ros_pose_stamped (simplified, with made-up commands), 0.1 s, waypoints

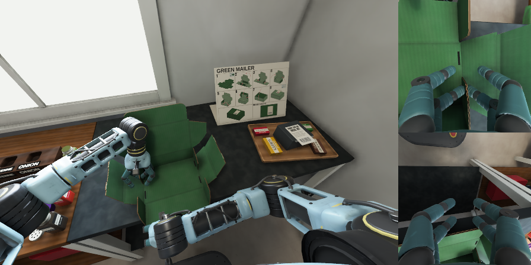R 275 79 -8, 30 25 -92, -9 97 23, 30, tips 19 -23 131, 19 23 131, -19 23 131, -19 -23 131. L 448 127 52, -28 17 -94, 3 99 16, 36, tips 19 29 131, 19 -23 131, -19 -5 125, -19 8 127. Base. Head -15 47. Camera 129 -21 612, 66 -18 -73, -26 -97 0
right_pose: {position: {x: 0.2751, y: 0.0791, z: -0.0078}, orientation: {x: -0.027, y: 0.980, z: 0.122, w: 0.154}}
right_gripper: {position: 0.0298}
right_thumb: {thumb_x: 0.0187, thumb_y: -0.0233, thumb_z: 0.1309}
right_index: {index_x: 0.0186, index_y: 0.0227, index_z: 0.1308}
right_middle: {middle_x: -0.0186, middle_y: 0.0227, middle_z: 0.1308}
right_ring: {ring_x: -0.0186, ring_y: -0.0232, ring_z: 0.1314}
left_pose: {position: {x: 0.4477, y: 0.1274, z: 0.0522}, orientation: {x: -0.004, y: -0.986, z: -0.084, w: 0.143}}
left_gripper: {position: 0.0358}
left_thumb: {thumb_x: 0.0188, thumb_y: 0.0294, thumb_z: 0.1307}
left_index: {index_x: 0.0186, index_y: -0.0227, index_z: 0.1310}
left_middle: {middle_x: -0.0186, middle_y: -0.0054, middle_z: 0.1245}
left_ring: {ring_x: -0.0186, ring_y: 0.0081, ring_z: 0.1265}
base: {forward: 0.0000, left: 0.0000, turn_left: 0.000}
head: {pan: -0.261, tilt: 0.820}

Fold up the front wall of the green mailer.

right_pose: {position: {x: 0.2998, y: 0.0796, z: 0.0286}, orientation: {x: -0.026, y: 0.980, z: 0.122, w: 0.153}}
right_gripper: {position: 0.0292}
right_thumb: {thumb_x: 0.0187, thumb_y: -0.0227, thumb_z: 0.1309}
right_index: {index_x: 0.0186, index_y: 0.0231, index_z: 0.1308}
right_middle: {middle_x: -0.0186, middle_y: 0.0236, middle_z: 0.1307}
right_ring: {ring_x: -0.0186, ring_y: -0.0235, ring_z: 0.1306}
left_pose: {position: {x: 0.4466, y: 0.1279, z: 0.0487}, orientation: {x: -0.004, y: -0.985, z: -0.084, w: 0.148}}
left_gripper: {position: 0.0359}
left_thumb: {thumb_x: 0.0189, thumb_y: 0.0296, thumb_z: 0.1307}
left_index: {index_x: 0.0186, index_y: -0.0225, index_z: 0.1311}
left_middle: {middle_x: -0.0186, middle_y: 0.0052, middle_z: 0.1197}
left_ring: {ring_x: -0.0186, ring_y: -0.0051, ring_z: 0.1197}
head: {pan: -0.252, tilt: 0.820}
